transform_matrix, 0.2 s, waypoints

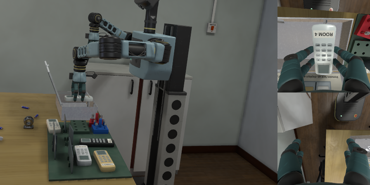R 272 -420 271, 0 0 -100, 0 100 0, 112, tips 19 -66 131, 19 66 131, -19 66 131, -19 -66 131. L 411 41 102, 0 0 -100, -4 100 0, 44, tips 19 30 130, 19 -30 131, -19 -30 131, -19 30 131. Base. Camera 627 1632 525, -31 -92 -23, -95 29 10
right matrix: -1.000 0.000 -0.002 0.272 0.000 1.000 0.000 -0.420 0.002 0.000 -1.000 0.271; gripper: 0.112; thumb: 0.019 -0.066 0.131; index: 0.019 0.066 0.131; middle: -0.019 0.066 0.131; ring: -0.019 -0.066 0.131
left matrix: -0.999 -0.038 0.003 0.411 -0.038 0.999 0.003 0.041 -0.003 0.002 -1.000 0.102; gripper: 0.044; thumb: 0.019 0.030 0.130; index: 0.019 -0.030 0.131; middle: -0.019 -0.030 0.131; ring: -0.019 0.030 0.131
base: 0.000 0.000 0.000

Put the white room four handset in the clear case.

right matrix: -1.000 0.000 -0.001 0.272 0.000 1.000 0.000 -0.419 0.001 0.000 -1.000 0.271
left matrix: -0.999 -0.038 0.006 0.411 -0.038 0.999 -0.006 0.034 -0.006 -0.006 -1.000 0.098; gripper: 0.030; thumb: 0.019 0.014 0.126; index: 0.019 -0.004 0.123; middle: -0.019 -0.005 0.123; ring: -0.019 0.004 0.122
